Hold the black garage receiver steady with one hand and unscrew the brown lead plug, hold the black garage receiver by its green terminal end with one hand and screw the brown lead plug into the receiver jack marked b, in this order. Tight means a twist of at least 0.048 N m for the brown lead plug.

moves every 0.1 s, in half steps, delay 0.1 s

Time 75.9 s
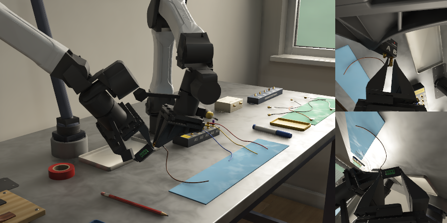C515 R489585477546572552423561482045 L492584488466594492461493592014

L501500498487512494497
L500498500465530486500
L500494500436550477497
L499492502412566471500
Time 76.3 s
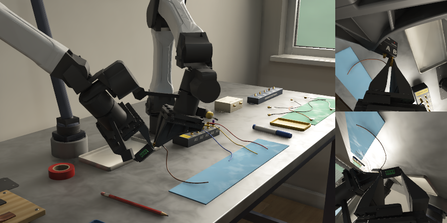C515 R489585477546572552423561482045 L493584488468594486468503595008

R502494501 L497492503402576468500
L498492506399580465500
L496492507397582464500
L498494509396582465500
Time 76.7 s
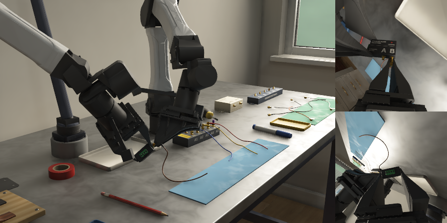C515 R489585477546572552423561482045 L493582488470579446516560578007

L498496509398582466500
L498498509401578469500
L498498506424558476500
L500498503450536485507
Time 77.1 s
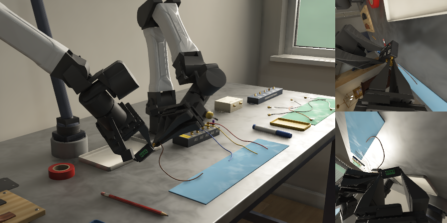C515 R489585477545572552423561482045 L492581489448542426558582505007

L502498501475518492500
hold
L501498498497502500500
L500498497506496502500
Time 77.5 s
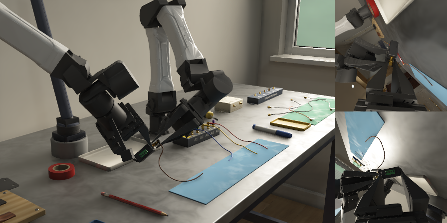C515 R489585477545573552423561482045 L492581490438529427562575478014

L500500497538470511500
L502502494573442522500
L502502494595424527500
L502506494601420529500
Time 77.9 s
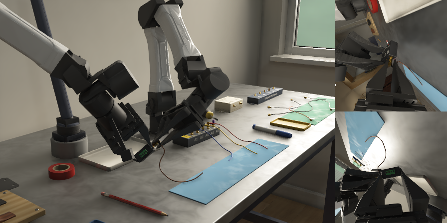C515 R489585477545573552423561482045 L492581489448542426557582506014

L503508497604418532500
L501510498601420532500
L503510500602420534500
L502510501602422534500
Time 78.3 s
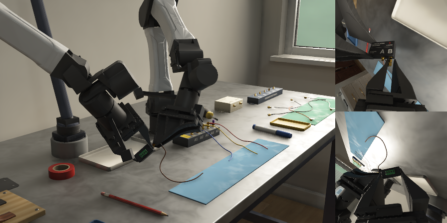C515 R489585477545573552423561482045 L492583488470579446517560578014

L502508501595428530500
L499506502580440526500
L500502500550462515500
hold
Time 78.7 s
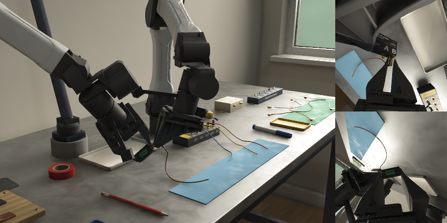C515 R489585477545573552423561482045 L492584488468594486468503595014

hold
hold
hold
L500502500504498501497
L500500500502500501500
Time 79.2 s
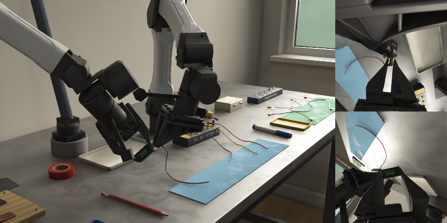C515 R489585477545573552423561482045 L492584488466594492461494592014

L498500499487512494497
L497498500465528486500
L500496500434550476497
L500492503411568470500
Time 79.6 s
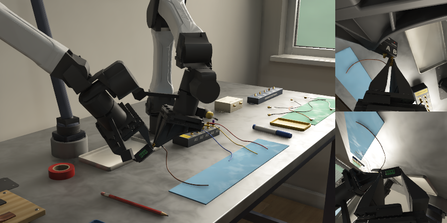C515 R489585477545573552423561482045 L492584488468594486467502594008

L496492505402578468500
L495492506399580465500
L498492506397580464500
L496494507399580465500
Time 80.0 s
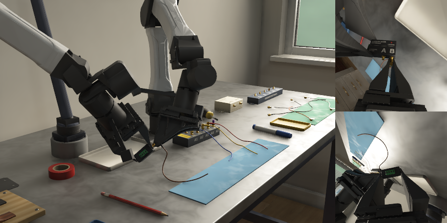C515 R489585477545573552423561482045 L492582488470578445517561577007

L498496506399580468500
L499496507401578469500
L500496503424560476500
L502494501449538483507
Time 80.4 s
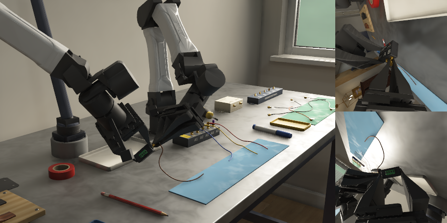C515 R489585477545573552423561482045 L492581489448542425557582507007

L503494500474518494500
hold
L501498498496502499500
L500500497504496501500
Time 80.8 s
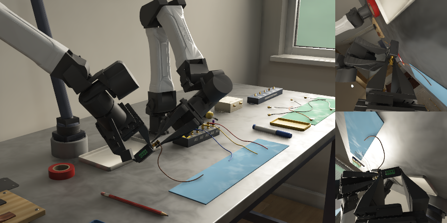C515 R489585477545573551423561482045 L492581489438529427561576478014

L501500496536470510500
L501502496571442521500
L500504497595424527500
L503506497601420532500
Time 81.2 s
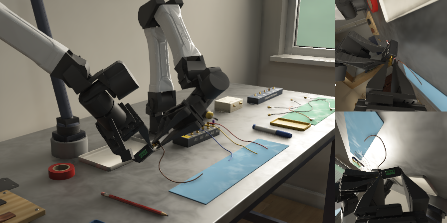C515 R489585477545573551423561482045 L492581489448542425558582506014

L503508497601420532500
L501508498601422532500
L503510497604420532500
L504510498602420534500
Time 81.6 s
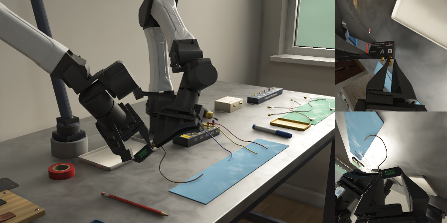C515 R489585477545573551423561482045 L492583488470578446518561578014

L503508500594428531500
L500506500579440527500
L500504500551460517500
L500502500523482506500
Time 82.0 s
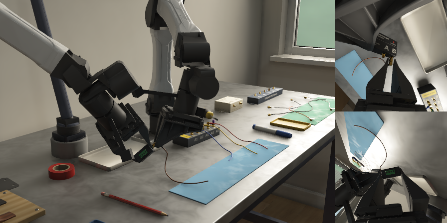C515 R489585477545573551423561482045 L492585488468594486468503595014

hold
hold
hold
hold
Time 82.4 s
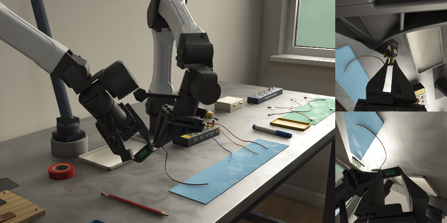C515 R489585477545573551423561482045 L492585488466594492460493592014

L497500500504500501497
L496500499502500501500
L497500500485512496497
L499498502465528486500
L500496503436550477497
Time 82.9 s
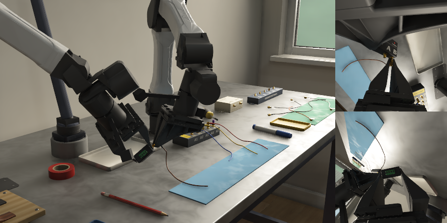C515 R489586477545573551423561482045 L492584488466594490462496592008

L500494503412568471500
L496492505402578465500
L496494507397580464500
L496494507397582464500
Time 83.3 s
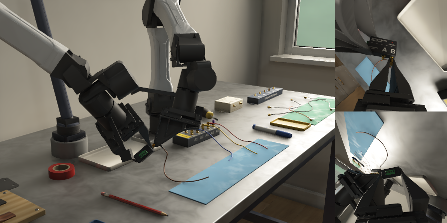C515 R489586477545573551423561482045 L492583487472585456502547588007

L496494507397582464500
L496496507398580466500
L498496506401578469500
L500496503421560476500
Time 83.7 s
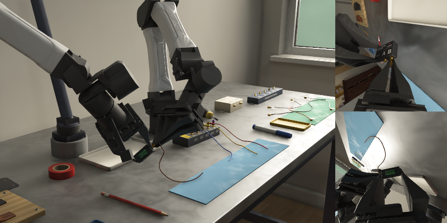C515 R488586477545573551423561482045 L492582489455552427551582527007

L501494498449538483507
L501494498472518493500
L501496498496502499500
L501500496535472511500
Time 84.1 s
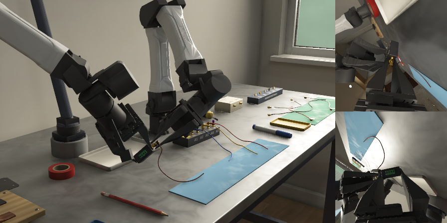C515 R488586476545573551422560482045 L492581489438530427562576479014

L502502494573442522500
L502502494593426529500
L501504496601420529500
L503508497602420531500
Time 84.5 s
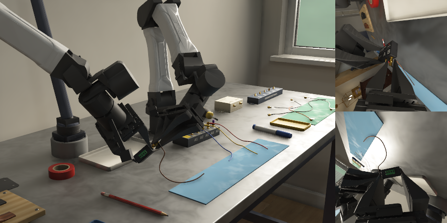C515 R488586476545573551422560482045 L492582488455552427551582526014

L501510498602420531500
L501510498604420535500
L500510500601422532500
L500510500594426531500
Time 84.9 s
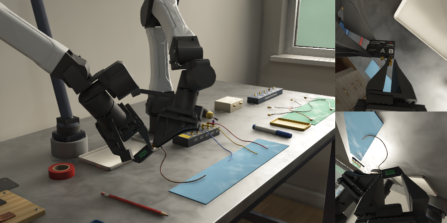C515 R488586477545573551422560482045 L492583488472585456504547588014

L500506500579440527500
L502504501551462517500
L499502502
hold
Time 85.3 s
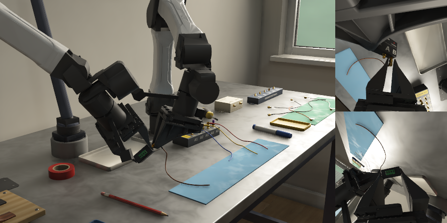C515 R488586476545573551422560482045 L492585488466594491462495593014

hold
hold
L500500500503498500497
L500500500500500500500
L500500500485512496497
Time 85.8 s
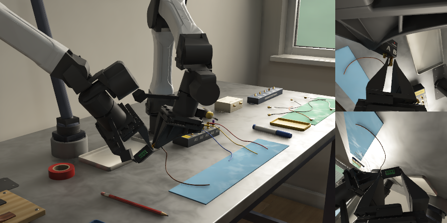C515 R488586477545573551423560482045 L492585488466594492460493592011

L499500502465528486500
L497496503436550477497
L500494503414566469500
L498492506403578466500
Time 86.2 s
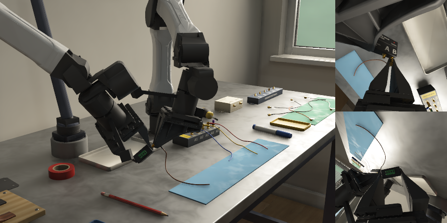C515 R488586476545573551422560482045 L492584487470593477476516596007

L496492507399580465500
L496494507397582464500
L496494507397580464500
L495496506396582465500
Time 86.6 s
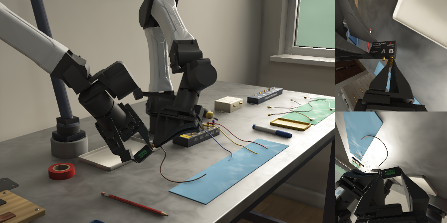C515 R488586477545573551422560482045 L492582488467570437530571564007

L496496505404578469500
L497496503424560476500
L500496500449538483507
L501496498474518491500
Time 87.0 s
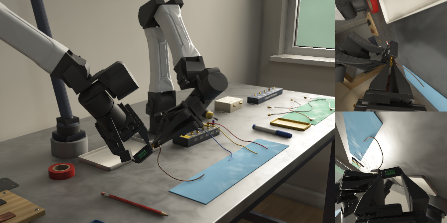C515 R488586476545574551422560482045 L491582489442535426560580491007

hold
hold
L501498498503496503500
L501498496535472511500
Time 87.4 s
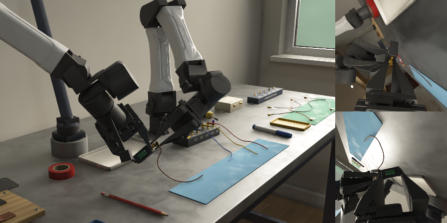C515 R488586476545574551422560482045 L491582489438530427562576478014

L502502494571442521500
L502504494595424527500
L504504495599420531500
L504508498601420532500
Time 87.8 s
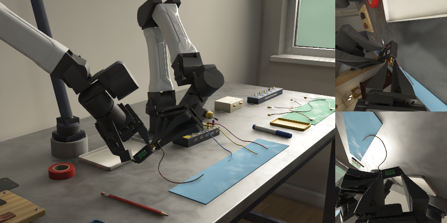C515 R488586476545574551422560482045 L491582488455552427551582527014

L503508500602420534500
L503510500602420534500
L502510501602422534500
L502508501592428530500
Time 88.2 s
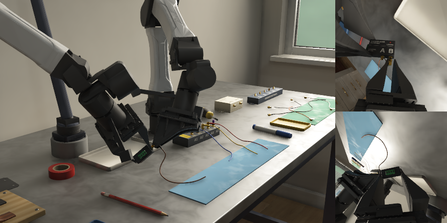C515 R488586476545574551422560482045 L492584488471585456503547588014

L502506501580440526500
L500504503551462517500
hold
L499500502507496501500
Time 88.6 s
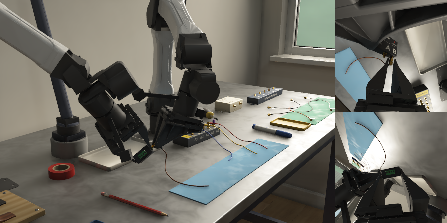C515 R488586476545574551422560482045 L492585488466593490462496592014

hold
hold
L500502500
hold
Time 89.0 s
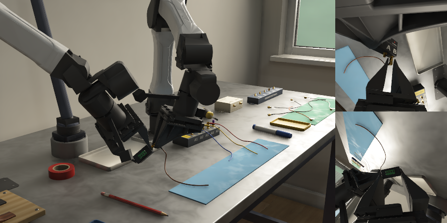C515 R488586476545574551422560482045 L492585488466594492460493592014

hold
L496504499500500503500
L494508498499500504497
L492506501502500504500
L493502505502502501497
